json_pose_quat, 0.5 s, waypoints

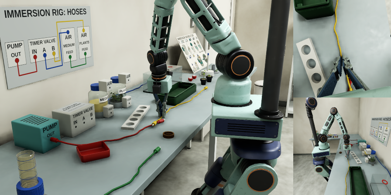R 321 -172 22, -4 -22 -97, -99 16 0, 5. Base. Camera 111 1126 495, 20 -94 -29, -98 -21 -1
{"arm": {"position": [0.321, -0.172, 0.022], "rotation": [0.087, 0.645, -0.755, 0.074], "gripper": 0.005}, "base": [0.000, 0.000, 0.000]}

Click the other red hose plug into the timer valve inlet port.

{"arm": {"position": [0.309, -0.179, 0.059], "rotation": [0.085, 0.661, -0.744, 0.057], "gripper": 0.000}}
